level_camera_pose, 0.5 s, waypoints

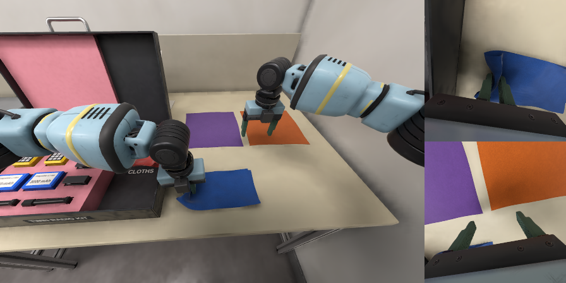R 165 348 395, 0 100 0, 100 0 6, 89. L -70 408 200, 5 100 2, 99 -5 11, 16. Base. Head 0 45. Camera 421, 0 71 71, 100 0 0
R541587349500600500600500506089 L482602300505600502599495511016 B500500500 E500500

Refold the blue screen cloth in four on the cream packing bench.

L482603300505600502599495511009
